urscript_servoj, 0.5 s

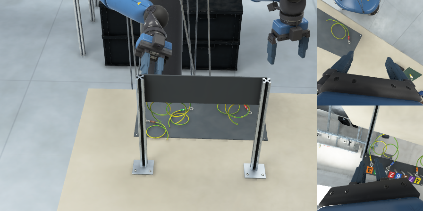R joints -22 -23 119 -65 -47 42, 480 -214 1056, 91 -35 -23, 23 88 -42, 29. L joints 3 -1 118 0 -113 -4, 424 237 982, 7 0 -100, 0 100 0, 94. Torso joints 794. Camera 1591 -523 1935, -73 21 -65, 30 96 -2
servoj([-0.3790, -0.4001, 2.0802, -1.1343, -0.8131, 0.7334]) # right
rq_move(177) # right
servoj([0.0611, -0.0230, 2.0614, -0.0003, -1.9686, -0.0633]) # left
rq_move(0) # left
set_torso([0.794])

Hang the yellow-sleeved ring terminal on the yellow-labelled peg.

servoj([-0.3479, -0.3619, 2.0114, -1.2182, -0.7554, 0.8020]) # right
servoj([0.0604, -0.0220, 2.0598, -0.0009, -1.9686, -0.0626]) # left
